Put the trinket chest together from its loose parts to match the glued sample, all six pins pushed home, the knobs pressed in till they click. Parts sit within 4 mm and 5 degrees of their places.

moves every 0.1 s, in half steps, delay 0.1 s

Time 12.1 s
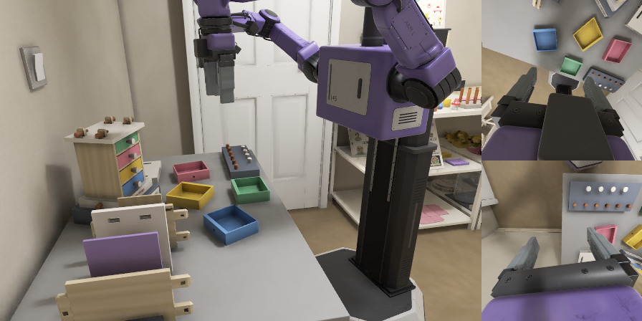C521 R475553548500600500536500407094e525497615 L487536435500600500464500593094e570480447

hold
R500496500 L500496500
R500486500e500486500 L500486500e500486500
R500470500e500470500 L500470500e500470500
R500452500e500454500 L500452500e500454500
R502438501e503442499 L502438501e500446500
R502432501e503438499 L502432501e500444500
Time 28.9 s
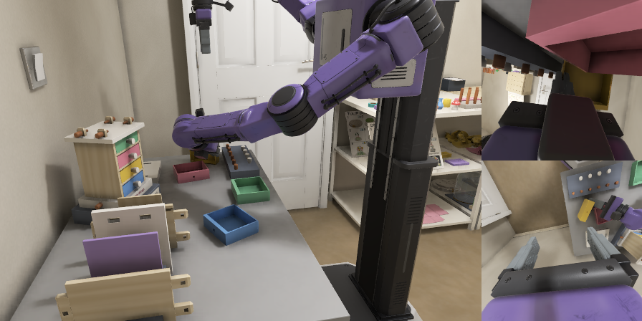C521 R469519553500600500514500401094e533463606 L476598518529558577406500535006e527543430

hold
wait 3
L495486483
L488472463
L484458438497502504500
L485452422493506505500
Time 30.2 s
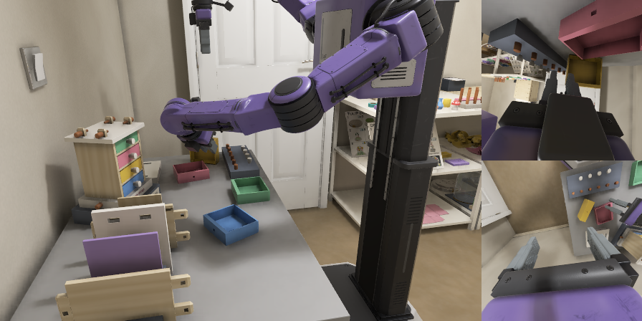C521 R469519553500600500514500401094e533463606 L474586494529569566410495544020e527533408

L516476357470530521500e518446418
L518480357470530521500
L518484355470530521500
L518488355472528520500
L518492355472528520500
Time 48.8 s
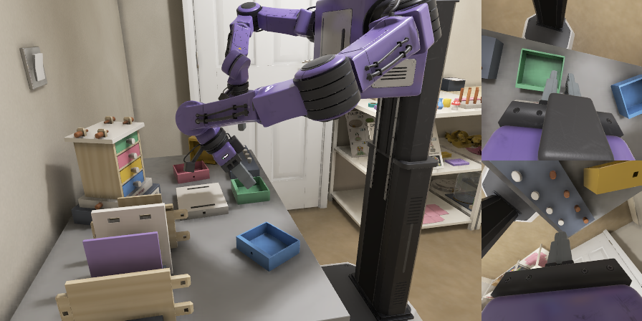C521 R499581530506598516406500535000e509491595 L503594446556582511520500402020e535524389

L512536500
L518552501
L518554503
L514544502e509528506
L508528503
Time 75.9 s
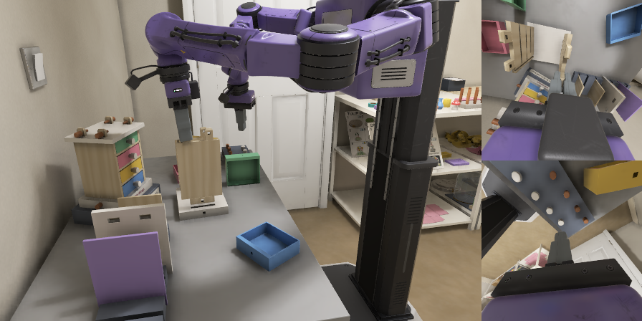C521 R499581530506598516406500535000e509491595 L467558432508600501522499403008e533512387

L502510502
L502516502
L502520502
L502522500
L502524500
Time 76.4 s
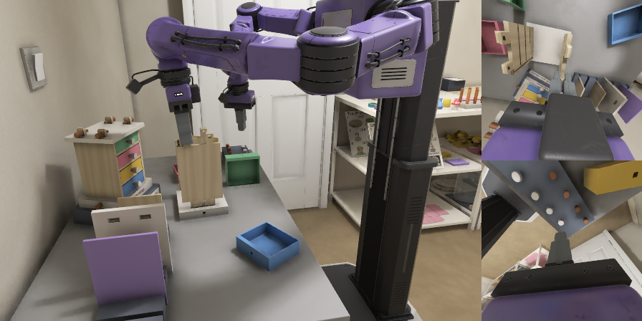C521 R499581530506598516406500535000e509491595 L467561432508600501523499403008e533514387

L502524500e504520503
L500518500
hold
hold
hold
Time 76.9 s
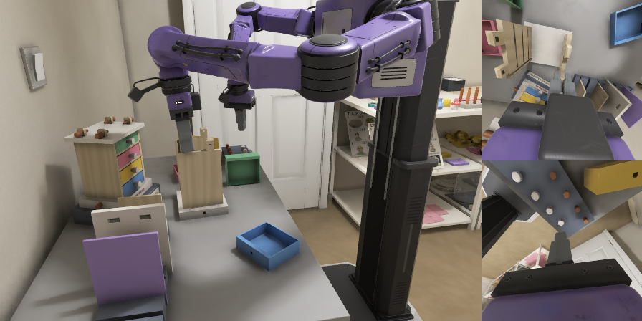C521 R499581530506598516406500535000e508491595 L467565432508600501523499403008e534517387

hold
hold
L500500500500500500510
L500500500500500500509
hold
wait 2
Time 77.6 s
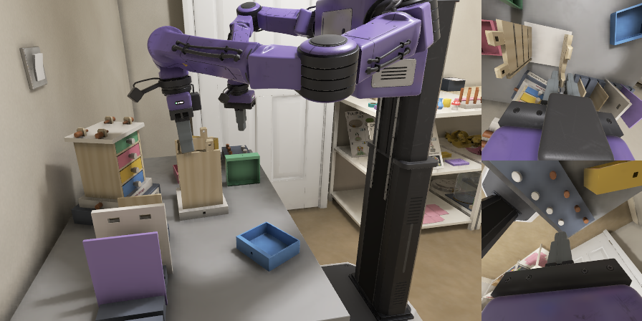C521 R499581530506598516406500535000e508491595 L467565432508600501523499403017e534517387

hold
hold
L498474500
L497448495
L496420473494502501500
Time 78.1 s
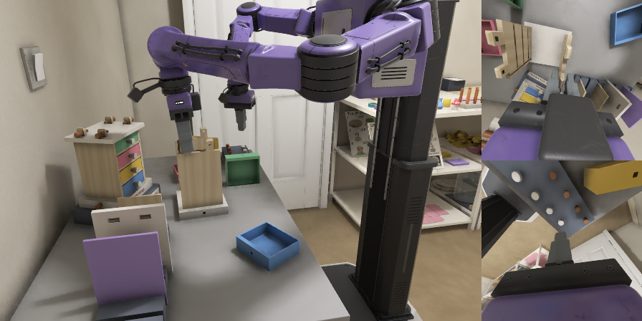C521 R499581529506598516406500535000e508491595 L467563432508600501523499403017e533515387

L499412445488502502500
L501418409483504505500
L504434381480504509505
L507456361484504511500
L509474353487502516500
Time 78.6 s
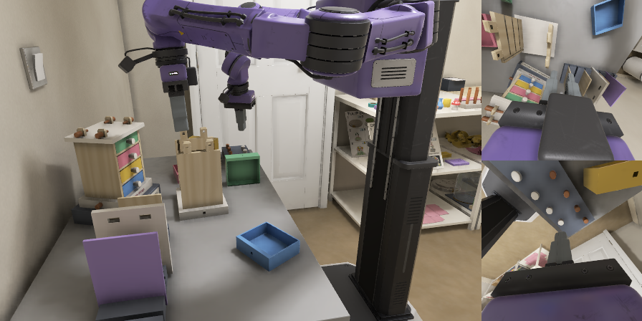C521 R499581530506598516406500535000e508491595 L467548418505600492521491403022e538504380

L507488349491502519500e574502444
L503500350494502523500
L499510352498502526500
L494520353499502530500
L490530356502504535500
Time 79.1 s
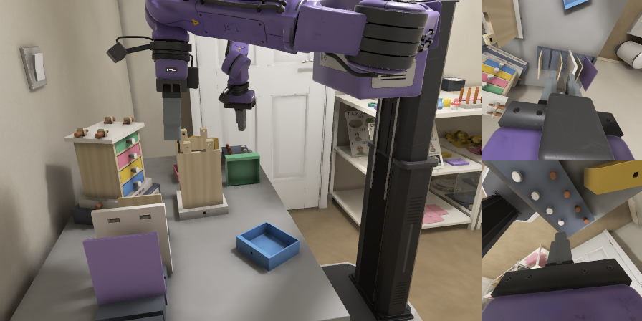C521 R499581530506598516406500535000e509491595 L468546388490599488521490403022e554506370

L485540362504504537500
L478556368507506540500
L469568381510506538500
L467574409509506532500
L466572439508504524500
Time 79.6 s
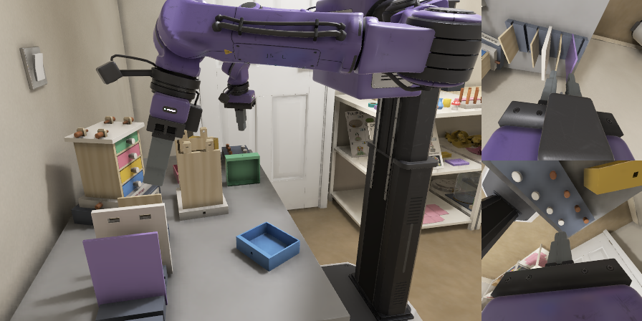C521 R499581529506598516406500535000e509491595 L464556361466594493518499402022e567510365

L475554469
L484534489
hold
hold
hold
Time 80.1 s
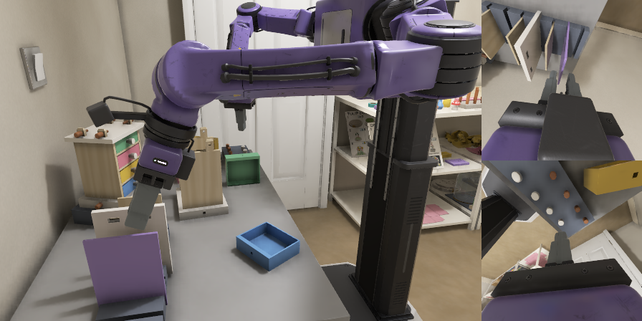C521 R499581530506598516406500535000e509491595 L460565355458591496517503402022e566512365

hold
hold
L494512499
L488524498
L482534497
L480536497e482520511
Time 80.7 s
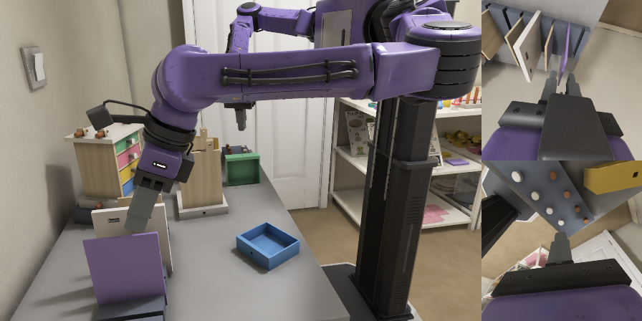C521 R499581530506598516406500535000e509491595 L459567355458591496517503402022e565513366

L482538497e480520511
L484536497e484520511
L488528498e486516510
L490518498
hold
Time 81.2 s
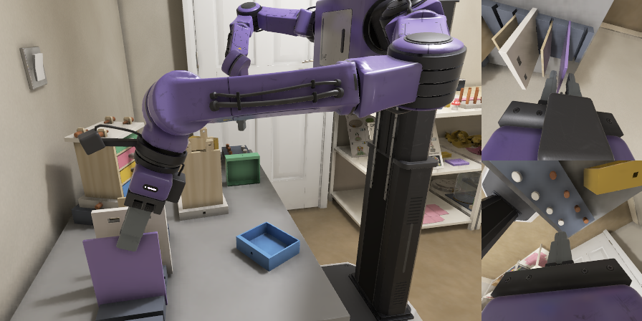C521 R499581529506598516406500535000e508491595 L455574355458591496517504402022e561517368

hold
hold
hold
L500500502500500500478
hold
hold
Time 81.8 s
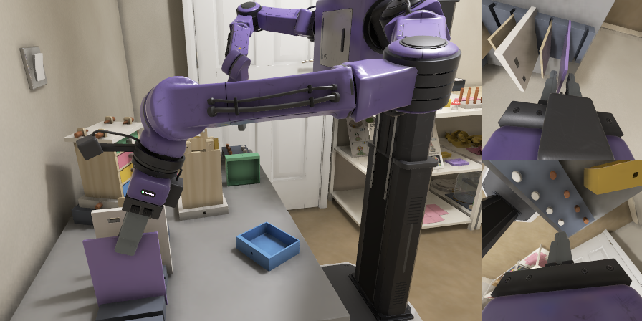C521 R499581530506598516406500535000e508491595 L455575355458591496517503402004e561517369

hold
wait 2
L500478500
L500454500500502500500
L500420502497508504500
L497398504493516505500
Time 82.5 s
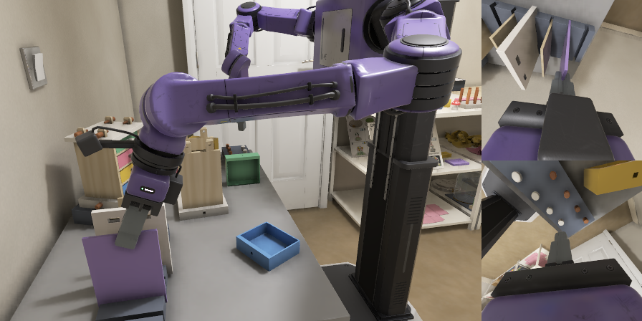C521 R499581529506598516406500535000e508491595 L455571355458591496517503401004e561515368

L494378511488528508500
L489370518487536508500
L486370536486544510500
L485376550488546508500
L488388571491548507500
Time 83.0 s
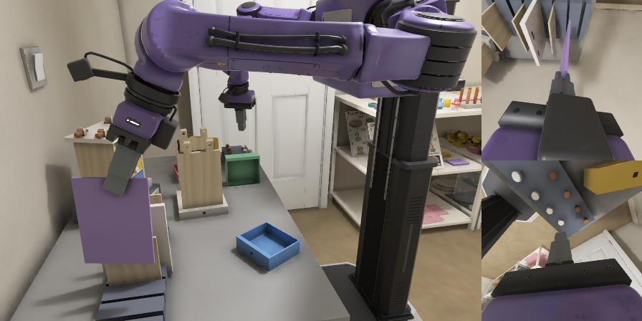C521 R499581529506598516406500535000e508491595 L453547358453588498495496400004e562508366

L492398586493548505500e483482505
L495410601495550505500
L498420609497550504500
L500432618500550502500
L505440627500550500500
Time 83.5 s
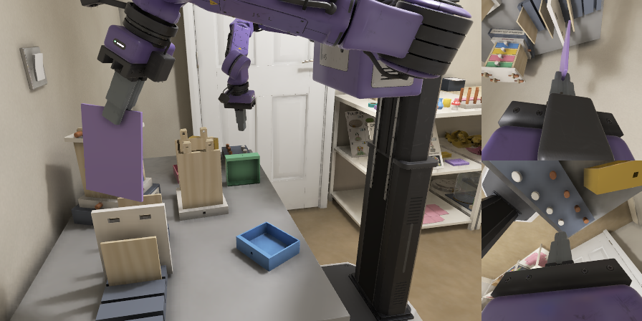C521 R499581529506598516406500535000e508491595 L451528376451586511462490408004e558504368

L509452629500550500500
L512460634500550498500
L514470634500550498500
L515478636501550496500e458494521
L518488635501550494500e455500525
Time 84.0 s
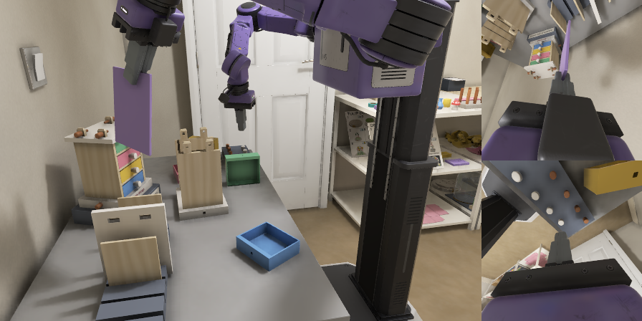C521 R499581530506598516406500535000e508491595 L453519403458587527433491426004e552501371

L520498633499550494500
L521508629499550494500
L522520623499550492500
L523536615498548489500
L523550603498546489500
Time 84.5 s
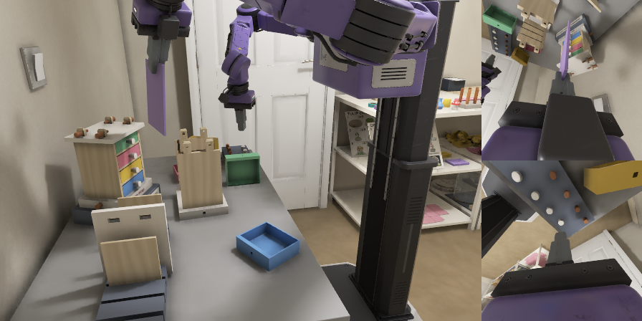C521 R499581530506598516406500535000e509491595 L457520429474589538411494454004e542501377

L521564583498542489500
L516568560497534491500
L510556534
L506534515498510498500
hold
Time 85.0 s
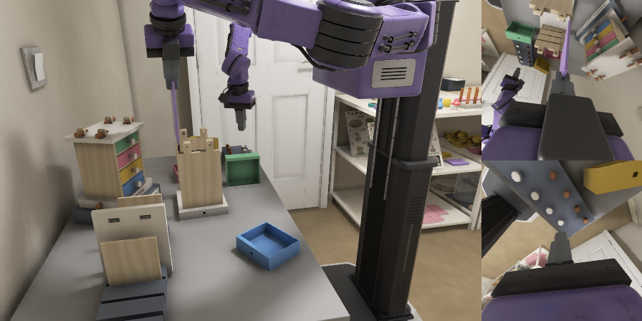C521 R499581530506598516406500535000e509491595 L460532443489591541403499477004e537504381

hold
hold
L500500500
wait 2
L500502498
L500506498500498498500
hold
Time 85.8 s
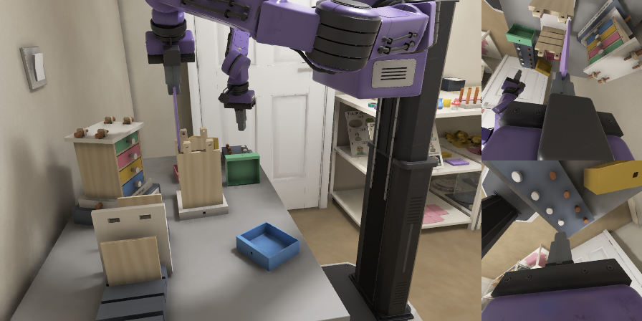C521 R499581530506598516406500535000e509491595 L461533443490591541403499477004e537504381

hold
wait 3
L502500500
L502504500
L502510500
L500514500
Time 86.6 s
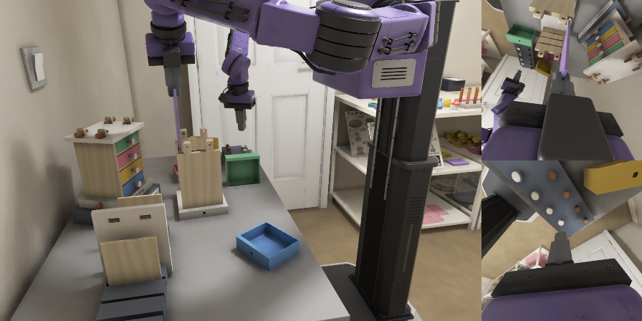C521 R499581530506598516406500535000e509491595 L461534443490591541403500477004e537505381

L500512500
hold
hold
hold
hold
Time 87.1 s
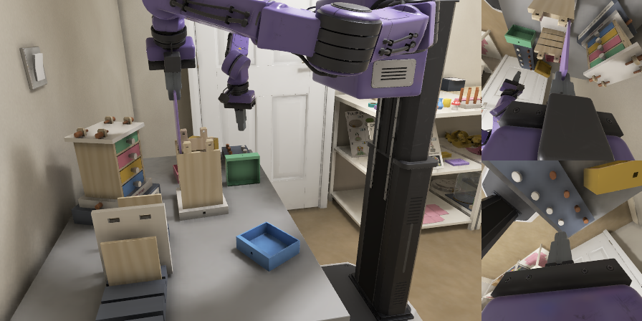C521 R499581530506598516406500535000e509491595 L461536443490591541403500477004e538506381

L500534500e502522500
L500570500
L500602500
L500610500
L500612500
L502608500
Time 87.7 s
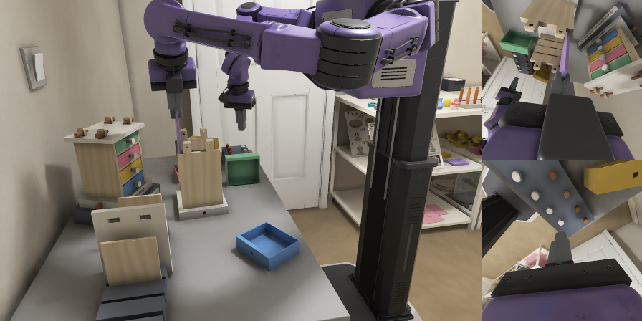C521 R499581529506598516406500535000e509491595 L461551443490591541403500477004e539514381

L502590500
L502568500
L500550500
L500540500
L500530500
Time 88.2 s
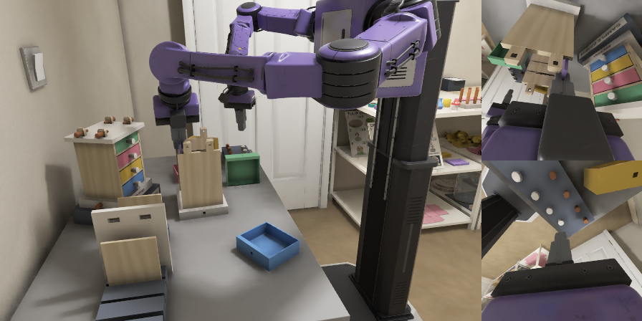C521 R499581529506598516406500535000e509491595 L461567443490591541403500477004e540519381

L500520500
L500512500
hold
hold
hold
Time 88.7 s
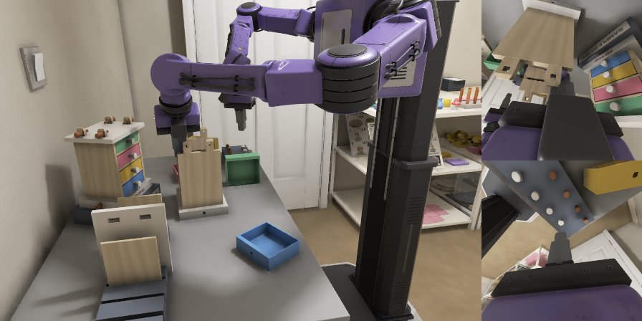C521 R499581530506598516406500535000e509491595 L461571443490591541403500477004e540520382

hold
L502498500500500500510
Le502510502
hold
L500500500
hold
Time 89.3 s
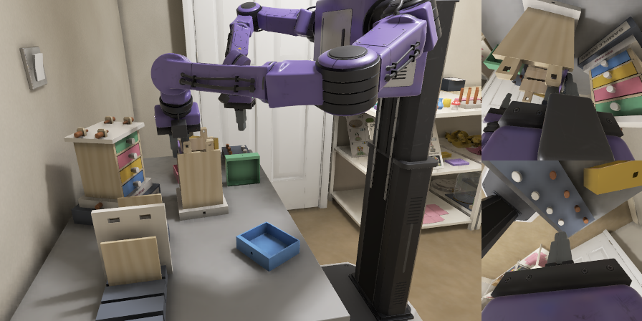C521 R499581530506598516406500535000e509491595 L461571443490591541403500477014e541521382

hold
hold
L504478490
L505454481498502500500
L508428475493508505500
L510418479486518510500
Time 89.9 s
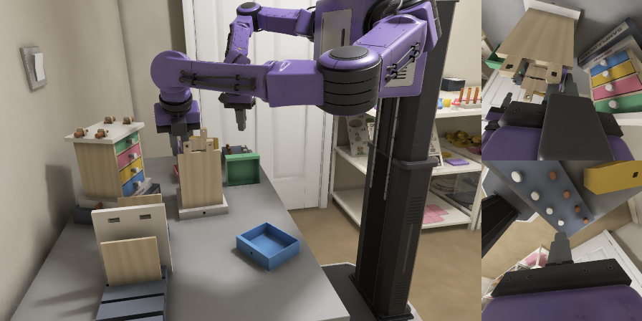C521 R499581530506598516406500535000e508491595 L461567441490591540403500477014e541519380

L513418484477528514500
L516426487473534516513
L519440483471536517500
L522452475469536517500
L526468466469536517500
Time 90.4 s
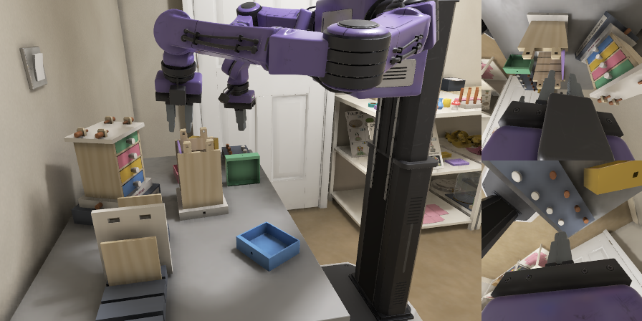C521 R499581530506598516406500535000e508491595 L464552438487595528401488498027e542509378

L531480459469536517500
L533494449469536517500
L534506441469536517500
L536518433466536519500
L535528427466536519500
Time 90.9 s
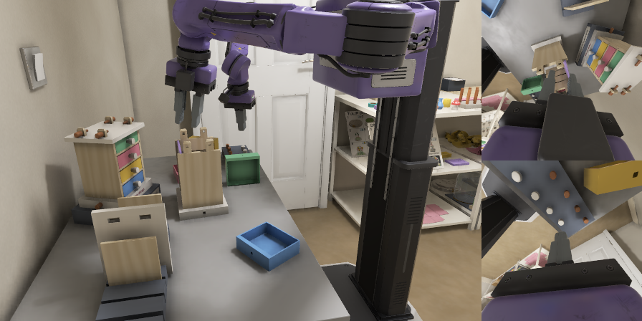C521 R499581530506598516406500535000e509491595 L470549428480597510406478526027e549504372

L536534421466534519500
L532536416468534519500
L531538414468534521500
L527542413468534521500
L525542415468532521500
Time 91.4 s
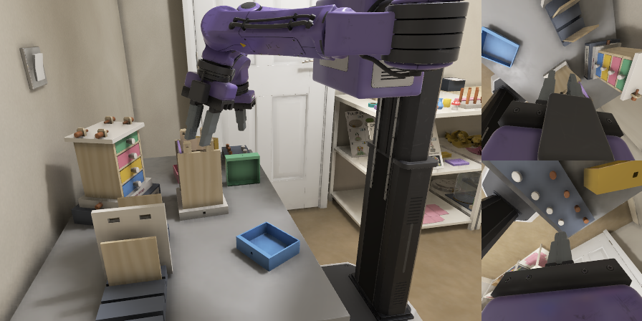C521 R499581530506598516406500535000e509491595 L477556412467594495419474553027e565504365

L520540416468532521500
L516540419468532523500
L511538423468534523500
L508536426468534523500
L504534430470534523500
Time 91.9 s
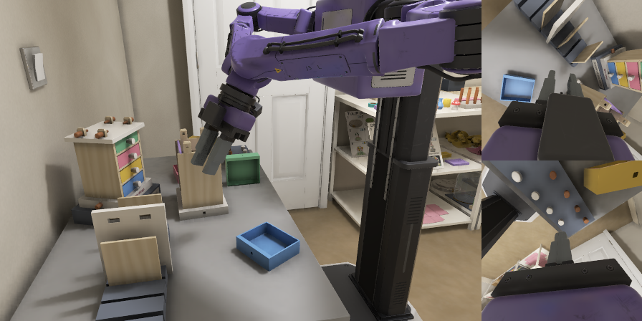C521 R499581530506598516406500535000e509491595 L480565396450585484438478575027e580504362

L498532437470534523500
L494530442470534523500
L488528449470534523500
L483528457469534525500
L477528466471534526500
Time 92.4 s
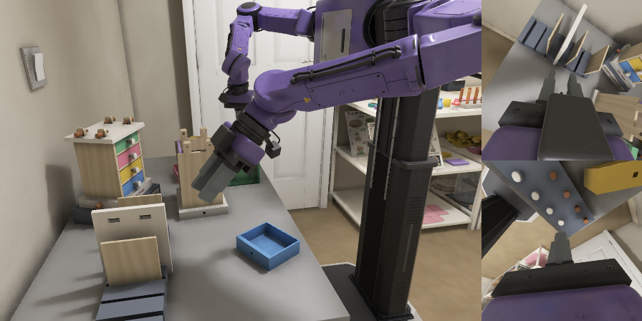C521 R499581530506598516406500535000e509491595 L479571383433572481461487591027e589504362

L472528475472534524500
L464530484477528518500
L459532491483522515500
L465526494490514509500
L476516496
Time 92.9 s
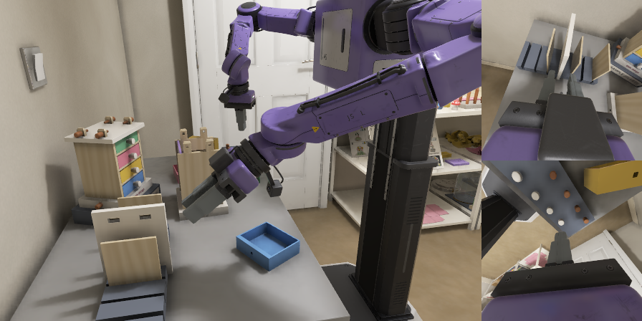C521 R499581529506598516406500535000e509491595 L472577379420559485481499598027e586507362

L488506498498502502500
hold
hold
hold
hold
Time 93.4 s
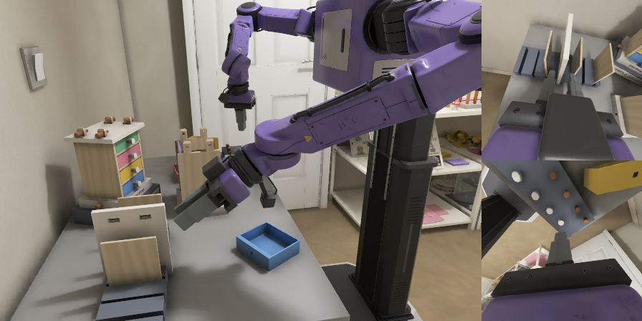C521 R499581530506598516406500535000e508491595 L470579378419557486483500599027e584507362

L486510498
L470520495e473516504
L459530493
L455532492
L466526494
L478514496
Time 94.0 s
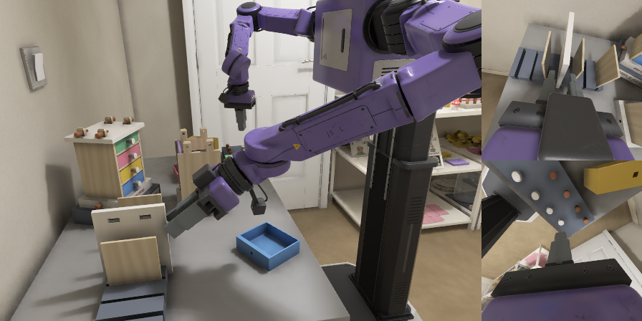C521 R499581529506598516406500535000e508491595 L464583377419557486483500599027e577511363

L492506499
hold
hold
hold
L500500500500500500473
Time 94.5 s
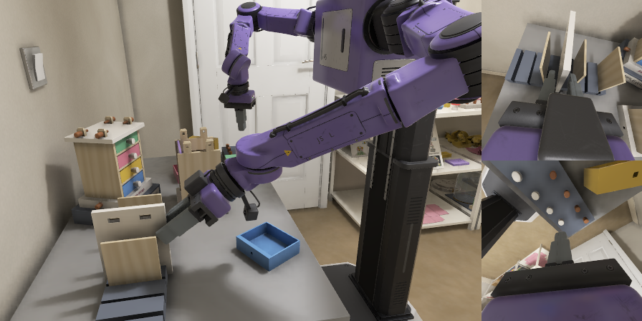C521 R499581530506598516406500535000e508491595 L462584377419557486483500599027e576511363

hold
hold
L500500500
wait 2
L500478500
L500454500502500500500
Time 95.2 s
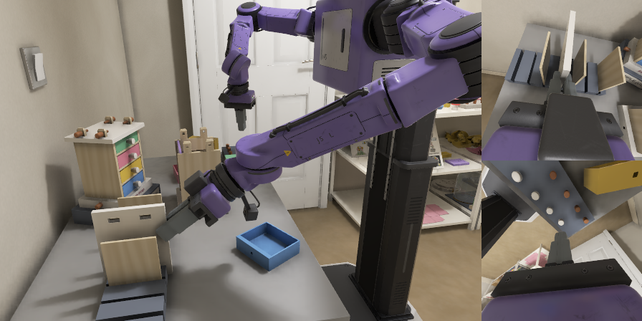C521 R499581530506598516406500535000e508491595 L462584377419558486483500599009e576511363

L501422496507500505500
L503400492514498513500
L505382493525496520500
L507372497533494524500
L504372511538494525500
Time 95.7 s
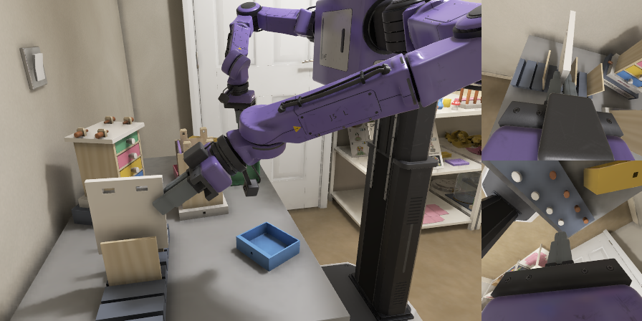C521 R499581529506598516406500535000e508491595 L463565376415552491482488598009e585506362

L502378527541494523500
L497394544543494521500
L495412556545494520500
L495432566548494516500
L494446572548496514500
